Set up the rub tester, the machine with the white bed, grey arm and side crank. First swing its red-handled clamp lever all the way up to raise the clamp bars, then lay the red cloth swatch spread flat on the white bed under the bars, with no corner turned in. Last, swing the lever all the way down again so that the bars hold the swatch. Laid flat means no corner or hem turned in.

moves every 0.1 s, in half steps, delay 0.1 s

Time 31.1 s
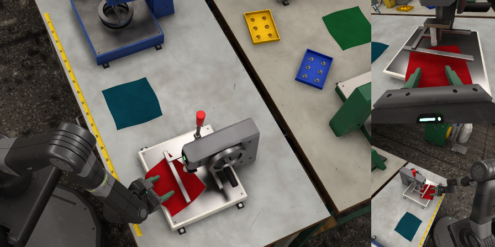C563 R500928414560557556568500426062e439804392

R499500502
R500506497500496500500
R500514494500494500500
R500514497500494500500
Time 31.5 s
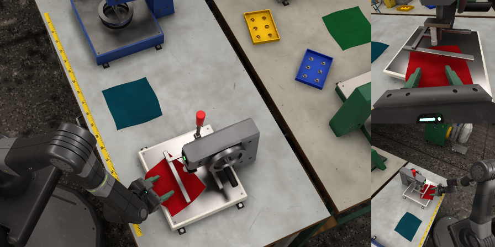C563 R500929414560557556568500427062e440804392

R500508500500498500500
R505502507500506500500
R511502512500514500500
R518502521500522500500
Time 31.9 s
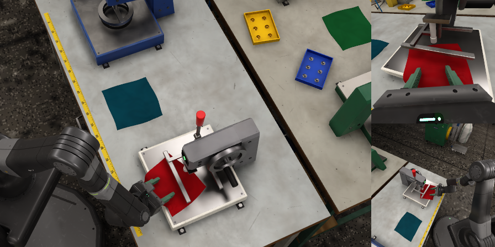C563 R500931414559557557569500428062e441806391

R522502527499530502500
R522502530499532502500
R523502528500532500500
R519502524500526500500
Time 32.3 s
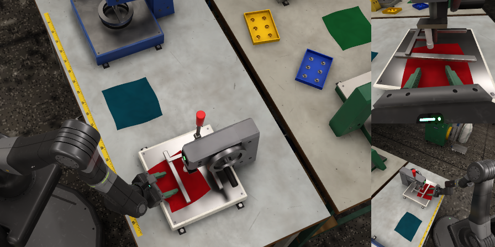C563 R504931418568557546556500417062e442805396

R513502519500518500500
R505500510500510500500
R499496504
R489490498
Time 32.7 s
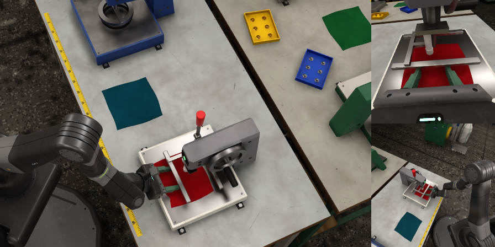C563 R508931422575557534542500409062e443805400

R480488493500500500523
R472488486
R470492482
R473496482
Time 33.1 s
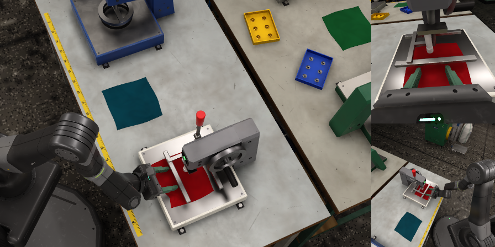C563 R505929421575557534541500409062e441803399

R481498486
hold
R494500500
hold
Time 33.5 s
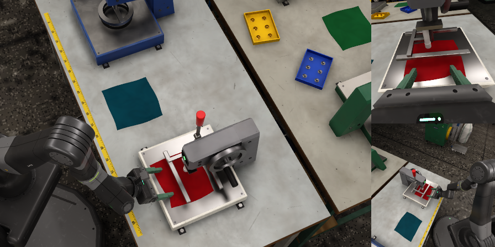C563 R500928417575557534541500409085e439802396

hold
R500506497500498500500
R500512494500496500500
R500514497500496500500
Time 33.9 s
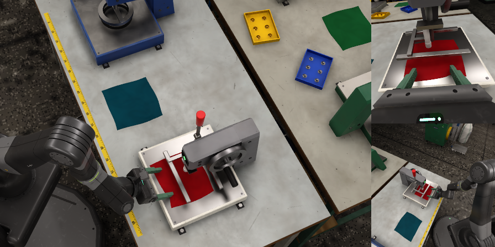C563 R500929417575557534542500409085e439803396

R502510501
R509504508
R519502512499502502500
R528502517
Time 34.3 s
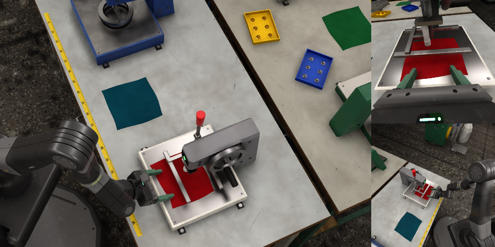C563 R501931417574557536543500410085e441805395

R528502519500502500500
R527502518500504500500
R524502515
R513500509
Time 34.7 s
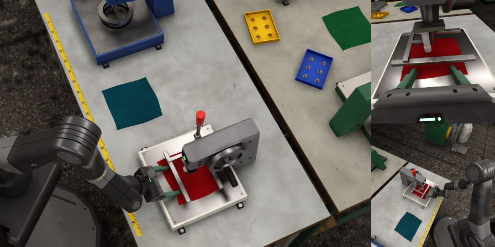C563 R507931420575557534542500409085e443805398

R500496503
R489490498
R477484493
R452464488
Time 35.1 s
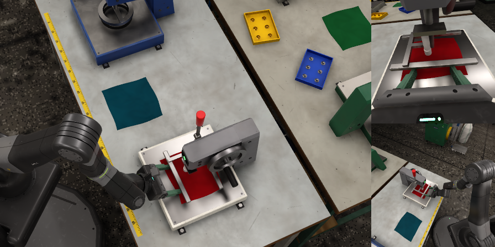C563 R508930421575557534541500409085e442804399

R434444487
R435430496
R448428505
R462440507
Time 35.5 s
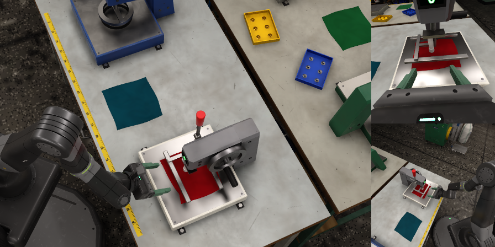C563 R496920419575557534541500409085e430794400

R473456506
R488478505
R496492505
hold
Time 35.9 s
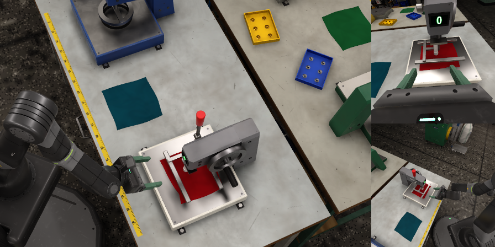C563 R490910420575557534541500409085e418787404

hold
R499478504500500500470
R502454507
R502428513
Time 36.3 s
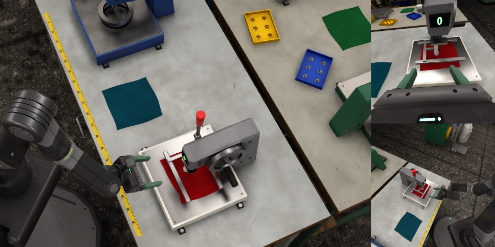C563 R491909420575557534541500409085e416786405

R502414515
R504402517
R507398517
R508396518
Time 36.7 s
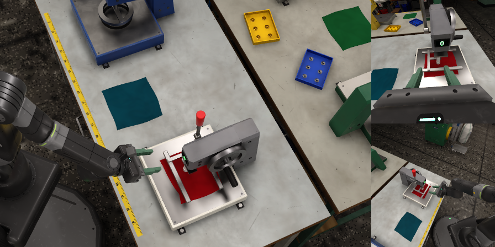C563 R492891423575557534541500409055e397778414

R510396519
R514398520
R523402523
R536408526
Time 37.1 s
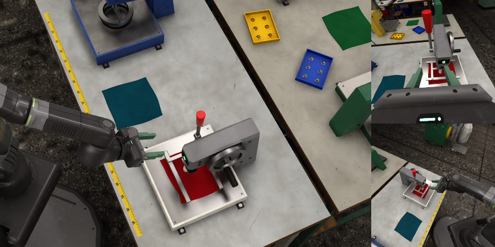C563 R494869426575557534541500409055e379775419

R547418531
R565434535499502502500
R576450538
R573470535
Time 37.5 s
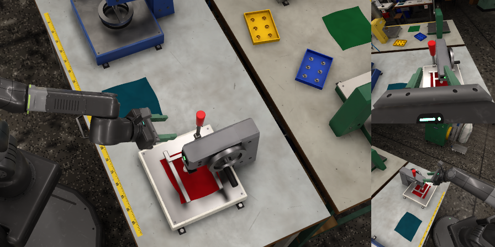C563 R504852433574558533541500409055e378775420

R561486530500500500500
R551500526
R548512524
R542522521
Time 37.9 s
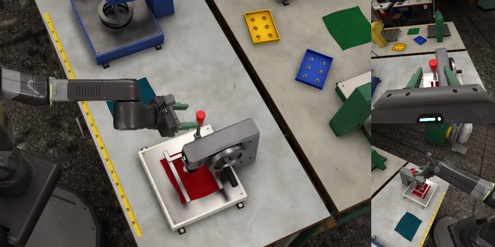C563 R519848439574559533541500409055e389776422

R539528519
R534526516
R529524515
R515514510500500500500
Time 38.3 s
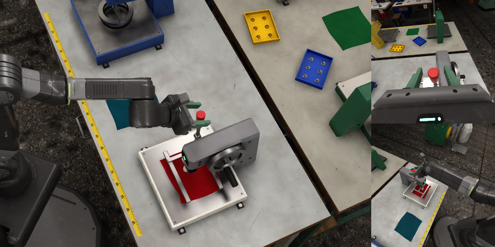C563 R527853443574559533541500409055e400779425

hold
hold
R497498500500500500460
R498498499500500500460
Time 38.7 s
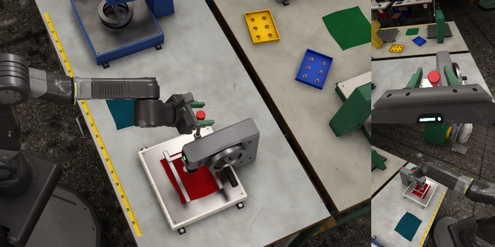C563 R530856444574559533541500409055e402779425

R498498499500500500460
R497498500500500500460
R499500502500500500472
hold
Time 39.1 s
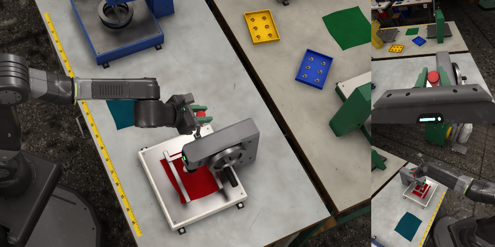C563 R530855444574559533541500409027e402779425

hold
hold
R478500494501500498500
R458502484503500497500
R437510474503500497500
